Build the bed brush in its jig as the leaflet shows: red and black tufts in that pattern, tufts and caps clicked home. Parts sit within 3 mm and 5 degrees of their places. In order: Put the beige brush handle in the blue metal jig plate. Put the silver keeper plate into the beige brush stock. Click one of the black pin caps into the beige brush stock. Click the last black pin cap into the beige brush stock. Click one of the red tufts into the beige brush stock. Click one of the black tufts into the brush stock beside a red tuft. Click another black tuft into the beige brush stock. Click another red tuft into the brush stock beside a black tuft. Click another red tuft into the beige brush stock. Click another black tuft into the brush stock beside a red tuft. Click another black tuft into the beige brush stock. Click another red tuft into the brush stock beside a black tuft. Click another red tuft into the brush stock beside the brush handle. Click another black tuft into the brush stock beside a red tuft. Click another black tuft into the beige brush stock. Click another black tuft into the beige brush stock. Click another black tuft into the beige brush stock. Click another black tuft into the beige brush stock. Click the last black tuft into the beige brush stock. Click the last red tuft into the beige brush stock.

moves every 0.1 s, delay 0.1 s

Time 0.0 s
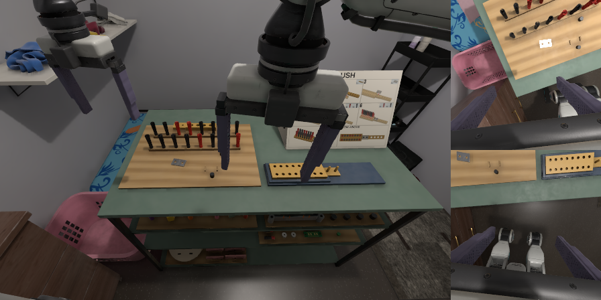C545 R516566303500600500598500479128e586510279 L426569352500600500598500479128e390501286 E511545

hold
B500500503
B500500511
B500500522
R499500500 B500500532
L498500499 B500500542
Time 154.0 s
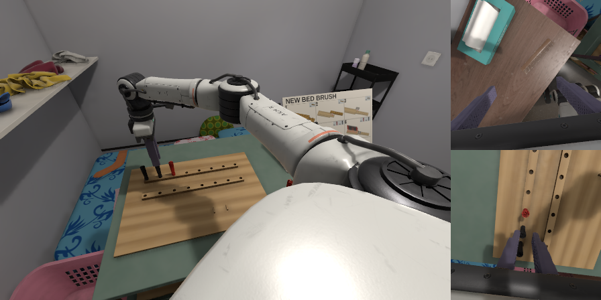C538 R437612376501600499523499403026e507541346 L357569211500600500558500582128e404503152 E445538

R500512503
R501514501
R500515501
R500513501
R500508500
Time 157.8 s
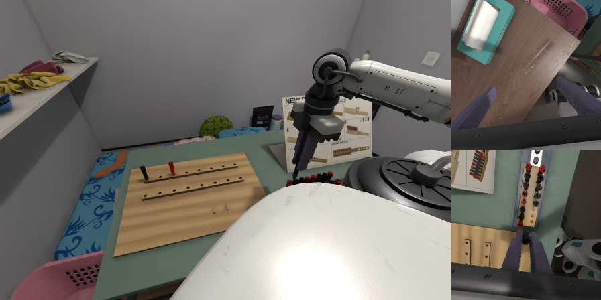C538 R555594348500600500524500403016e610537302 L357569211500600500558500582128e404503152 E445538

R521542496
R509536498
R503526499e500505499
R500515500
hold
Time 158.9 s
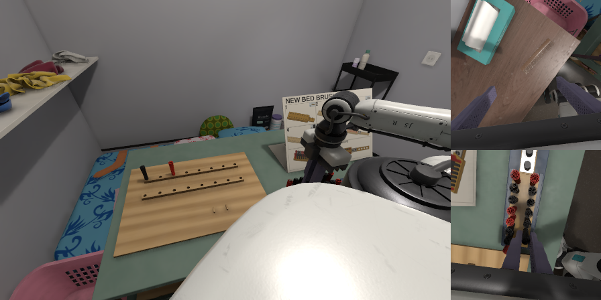C538 R564613346500600500524500403016e613538291 L357569211500600500558500582128e404502152 E445538

R504503501
R501505500
R500507500
R499507500
R500508500
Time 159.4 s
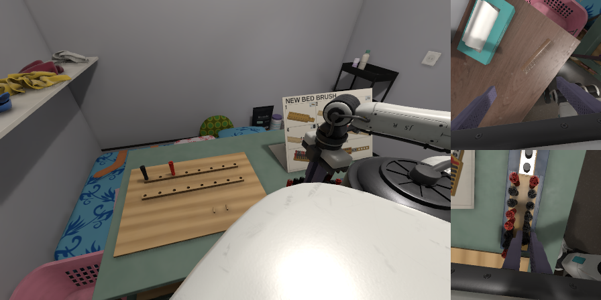C538 R565615347500600500524500403015e614538290 L357569211500600500558500581128e404502152 E445538

R500509500
R500509500
R500509500
R500510500
R500508500
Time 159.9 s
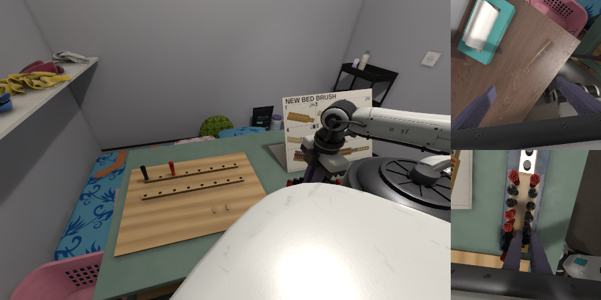C538 R565618347500600501524501403015e614538291 L357569211500600500558500581128e404503152 E445538

R501504499
R501500499e501505497
Re500505498
hold
R500499499
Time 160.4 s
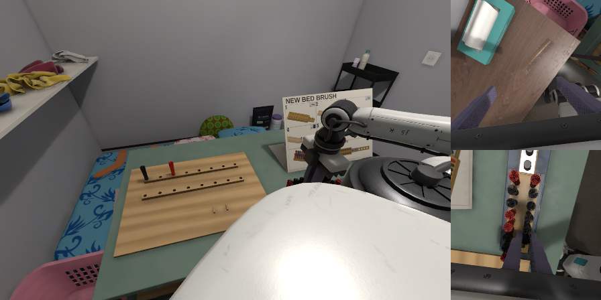C538 R565618347500600501524500403015e613539290 L357569211500600500558500581128e404502152 E445538

hold
R500500499499500500511
hold
hold
hold
R500498501
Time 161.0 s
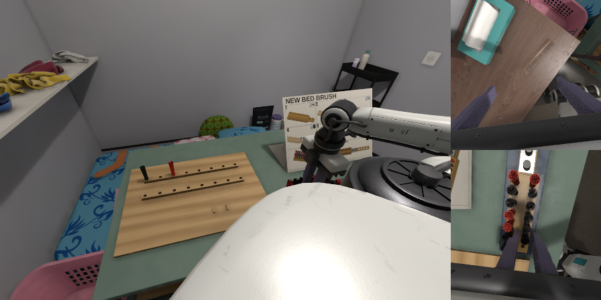C538 R565618347500600500524500403026e613539291 L357569211500600500558500582128e404502152 E445538

R500490501
R499481500500499500500
R493478501500498500500
R482481503500495500500
R463486508500489499500e490502536
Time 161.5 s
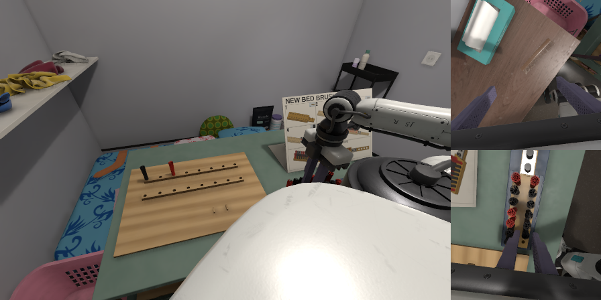C538 R564611347500600500525500403026e613537291 L357569211500600500558500582128e404502152 E445538

R446490511500484499500
R436493513501482499500
R433496512501482499500
R432497512500481499500e455504562
R433498513500480500500e449506555
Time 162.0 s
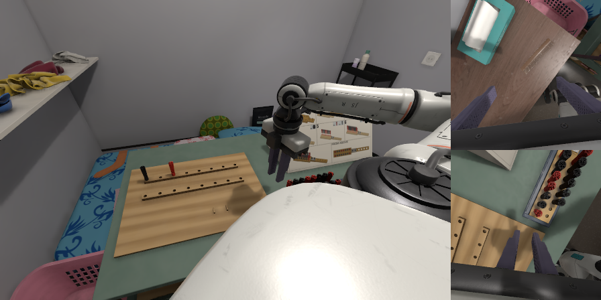C538 R535606353502600501551500414026e601538319 L357569211500600500558500581128e404503152 E445538

R432499513501481500500
R432499513502481500500
R432500513502480500500
R432500513501480500500
R432501514501481501500e437501520
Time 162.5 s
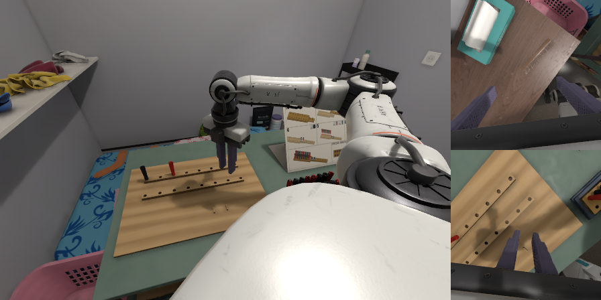C538 R497605360503600503579499439026e569540346 L357569211500600500558500582128e404502152 E445538

R432501514502481501500e438500513
R432501514502480501500e436500507
R432502514502480501500e435500501
R432503515503481501500
R433505515503481501500
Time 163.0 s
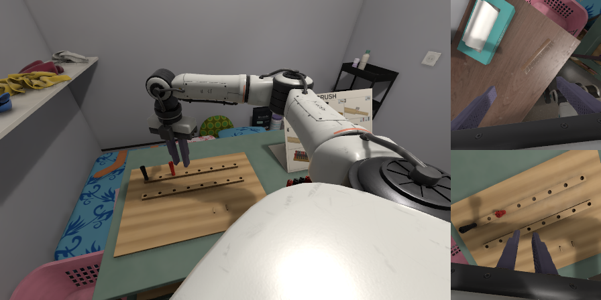C538 R459606367502600505596499472026e532540352 L357569211500600500558500582128e404502152 E445538

R438507514502482501500
R445509512502484501500
R458512510502488501500
R472514508502492501500
R486514506502496501500
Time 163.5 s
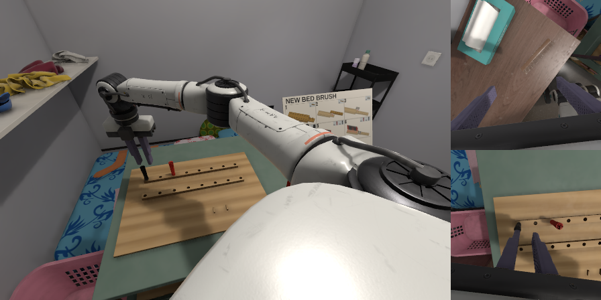C538 R428610373501600507600499503026e498542341 L357569211500600500558500582128e404502152 E445538

R497512505
R500513503
R501515502
R500514501
R500512501
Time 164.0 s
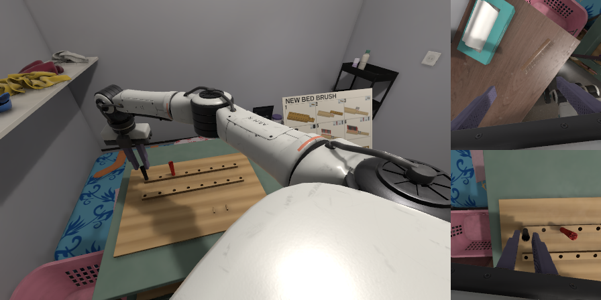C538 R424618374500600508600500506026e493546338 L357569211500600500558500581128e404502152 E445538

R500507500
hold
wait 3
R500500500500500500487
hold
hold
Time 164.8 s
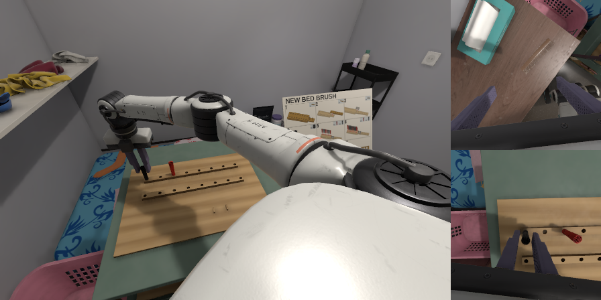C538 R424621375500600509600500506026e493547338 L357569211500600500558500582128e404502152 E445538

hold
hold
hold
R500495500500500500497
R500485500500500500497
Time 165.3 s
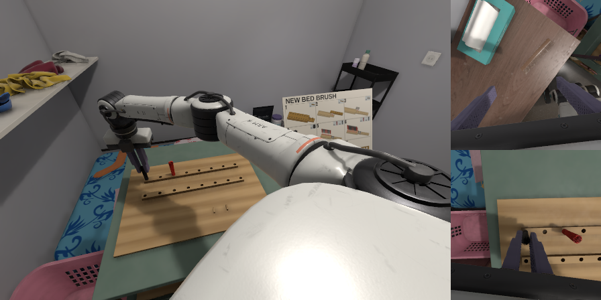C538 R425621375500600509600500506016e493547338 L357569211500600500558500582128e404502152 E445538

R505476499500501500497
R516472496500504500497
R530472494500509500497
R544477491500513500497
R554482489499516500497
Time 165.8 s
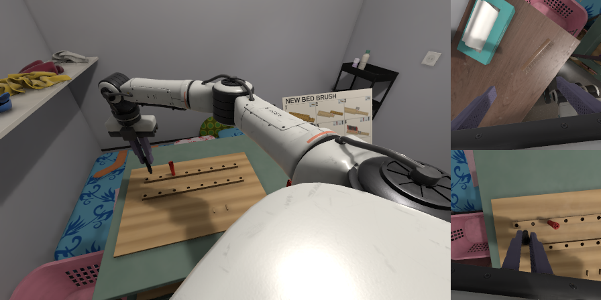C538 R434607373500600510600500497016e503541344 L357569211500600500558500581128e404502152 E445538

R561485488499518500497
R564487487499520499497
R566490486499520499497
R567491486499520499500
R567491486498520499497
